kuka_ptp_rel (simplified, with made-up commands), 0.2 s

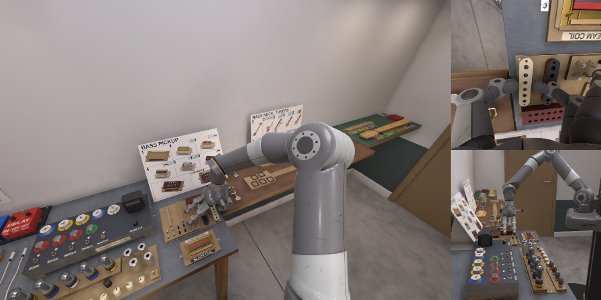R joints 19 39 45 109 -43 52 -82, 543 181 12, -4 11 -99, -31 94 12, 26, tips 0 -25 158, 30 124 157, 0 24 160, -30 124 157. Torso joints 744. Base. Camera 28 152 745, 81 -4 -58, -5 -100 0

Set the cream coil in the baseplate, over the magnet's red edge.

GRIP(24.0)
SET_thumb({thumb_x 0.0, thumb_y 2.6, thumb_z 0.0})
SET_middle({middle_x 0.0, middle_y -2.1, middle_z 0.0})
